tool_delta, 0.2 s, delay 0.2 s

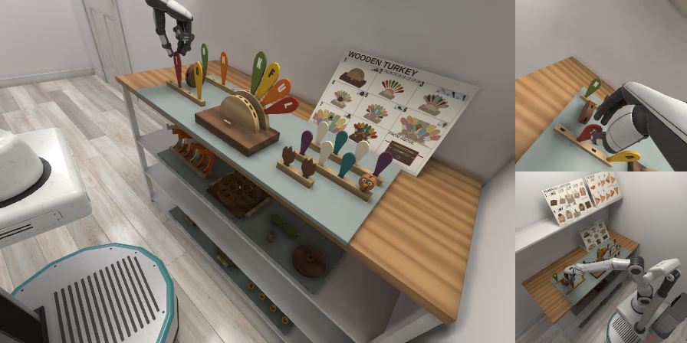R -279 259 965, 3 100 4, 65 -5 76, 24, tips 21 44 177, 33 89 178, 9 89 178, -14 57 94, -31 56 85. Base. Camera 1297, 8 65 76, 99 -12 0

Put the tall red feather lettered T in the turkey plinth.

R500499525500500500500t500499500i500500500m500500500r500500500l500500500 B500500500
